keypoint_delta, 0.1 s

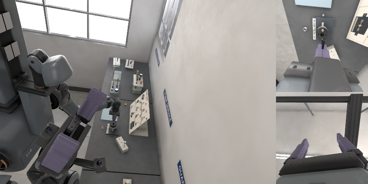R -47 208 185, 38 -92 -6, 20 2 98, 94. L -9 1221 1095, 0 100 0, 99 0 -11, 4. Base. Camera 1398, 11 62 78, 99 -17 0

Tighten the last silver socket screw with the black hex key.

R500500500 L500500500493500491508500508 B500500500
